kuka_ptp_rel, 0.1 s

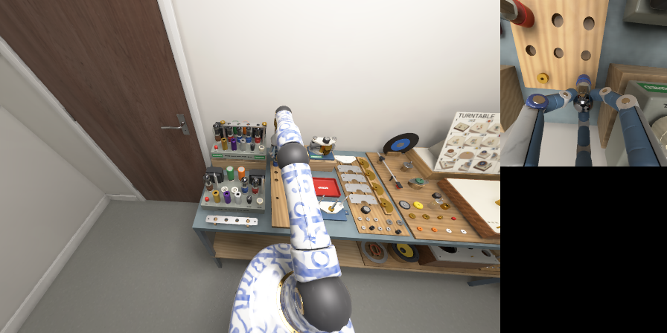R joints -11 66 -21 40 19 76 -67, 701 41 964, 0 -1 -100, 43 90 -1, 22, tips 0 -20 146, 16 10 146, -16 10 146. Torso joints 591. Base. Head 3 48. Camera 19 155 1613, 67 4 -74, 5 -100 0

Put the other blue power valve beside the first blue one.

PTP_REL {A1 -0.05, A2 -1.30, A3 -0.01, A4 0.02, A5 -0.26, A6 0.78, A7 0.08}
GRIP(7.7)
